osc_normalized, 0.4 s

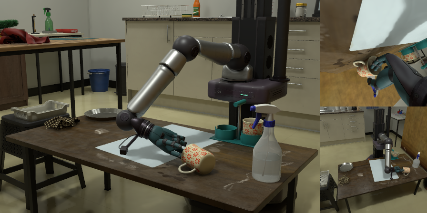R 618 92 487, 24 97 8, -72 23 -66, 30, tips 15 24 124, 24 69 125, 6 70 125, -10 40 66, -22 39 60. Base. Camera 1644 780 916, -78 -59 -22, -60 80 0

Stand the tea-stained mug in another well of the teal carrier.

[0.019, 0.096, 0.002, 0.000, 0.001, -0.007, 0.66, 0.000, 0.026, 0.000, 0.000, -0.041, 0.000, 0.000, -0.041, 0.000, 0.000, 0.000, 0.000, 0.000, 0.000, 0.000, 0.000, 0.000, 0.000]
